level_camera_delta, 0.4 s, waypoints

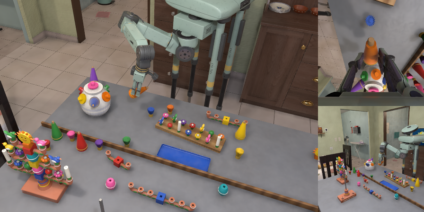R -85 899 1143, -18 97 15, -24 11 -96, 40. Base. Camera 1085, 2 66 75, 100 -3 0

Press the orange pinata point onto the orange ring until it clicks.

R408508499471526522497 B500500500
